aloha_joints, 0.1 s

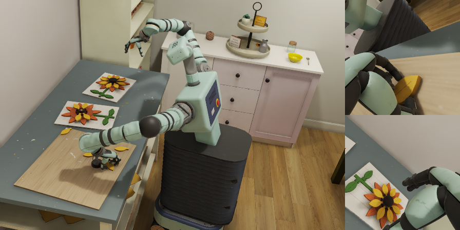R joints 146 68 -82 107 -118 108 -144, 516 -111 299, 0 0 -100, 100 0 0, 81, tips 13 -10 103, 18 89 104, 3 90 105. L joints 44 118 -56 94 -73 110 2, 336 510 8, -1 -1 -100, 60 80 -2, 20, tips 14 -16 90, 14 -61 91, 5 -37 58. Torso joints 101. Base. Camera -250 1630 1173, 23 -80 -56, -94 -34 10
[0.775, 2.055, -0.977, 1.642, -1.272, 1.922, 0.040, 0.25, 0.014, -0.016, 0.090, 0.014, -0.061, 0.091, 0.005, -0.037, 0.058, 2.555, 1.193, -1.440, 1.859, -2.055, 1.880, -2.519, 1.00, 0.013, -0.010, 0.103, 0.018, 0.089, 0.104, 0.003, 0.090, 0.105, 0.101, 0.000, 0.000, 0.000]

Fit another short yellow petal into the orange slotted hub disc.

[0.779, 2.069, -0.967, 1.642, -1.277, 1.946, 0.031, 0.31, 0.014, -0.013, 0.090, 0.013, -0.065, 0.091, 0.005, -0.037, 0.059, 2.555, 1.193, -1.440, 1.859, -2.055, 1.880, -2.519, 1.00, 0.013, -0.010, 0.103, 0.018, 0.089, 0.104, 0.003, 0.090, 0.105, 0.101, 0.000, 0.000, 0.001]
